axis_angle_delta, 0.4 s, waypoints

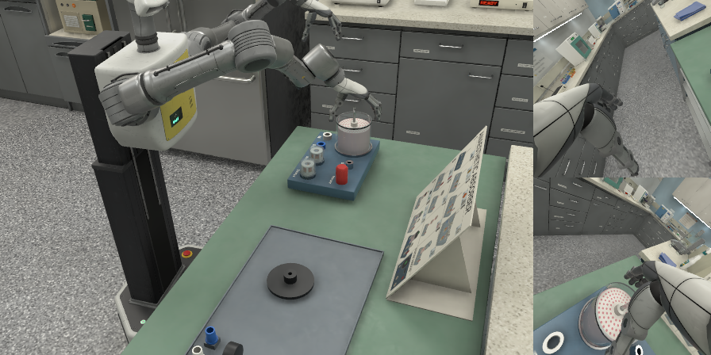R 634 191 148, 0 0 -100, 95 30 0, 104, tips 8 -21 127, 24 125 129, 6 120 131, -11 121 127. L 443 540 274, -1 -1 -100, -93 -36 1, 104, tips 9 10 133, 25 -112 135, 7 -113 135, -11 -113 131. Base. Camera 888 -1304 954, -29 77 -56, 95 31 -7

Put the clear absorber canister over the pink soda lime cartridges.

right position: 0.0 0.1 1.9; rotation: -0.32 -0.08 -0.94 0.2; thumb: 0.0 0.2 0.1; index: 0.0 -0.4 0.1; middle: 0.0 0.1 -0.1; ring: 0.0 0.0 0.0
left position: 0.0 0.0 0.0
base: 0.0 0.0 0.0
